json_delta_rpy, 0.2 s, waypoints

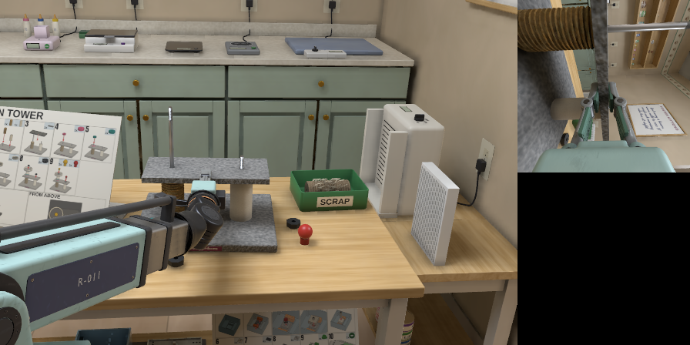R 742 -290 871, 100 -6 0, 0 0 100, 13. Base. Camera -460 -279 1405, 91 -10 -39, -10 -99 3

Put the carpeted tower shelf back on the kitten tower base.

{"arm": {"position": {"x": 0.0, "y": 0.0, "z": -1.0}, "rotation": {"roll": 0.2, "pitch": 0.5, "yaw": 0.0}, "grip": 0.45}, "base": {"forward": 0.0, "left": 0.2, "turn_left": 0.0}}
